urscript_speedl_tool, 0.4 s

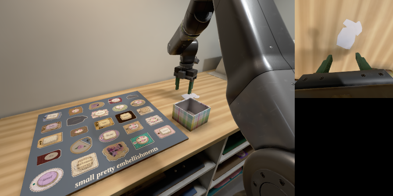R 194 345 704, 0 100 0, 71 0 -70, 68. Base. Camera 403, -1 49 87, 100 1 0

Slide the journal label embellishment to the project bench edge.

speedl(in_tool([0.107, 0.027, 0.061, 0.01, 0.01, 0.60]), a=5)
rq_move(98)
set_base([0.000, 0.000, 0.000])
